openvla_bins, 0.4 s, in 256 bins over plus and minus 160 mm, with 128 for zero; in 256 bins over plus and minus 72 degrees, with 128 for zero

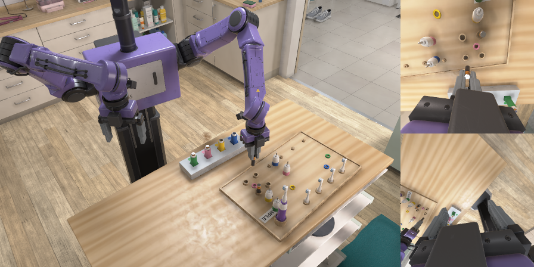R -221 11 981, 5 75 66, -99 -5 13, 94. L 201 81 1245, 6 76 64, -94 27 -23, 13. Base. Camera 1004, -5 -76 -65

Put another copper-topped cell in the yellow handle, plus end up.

128 128 128 128 128 128 255 81 80 154 128 127 127 0 128 128 128
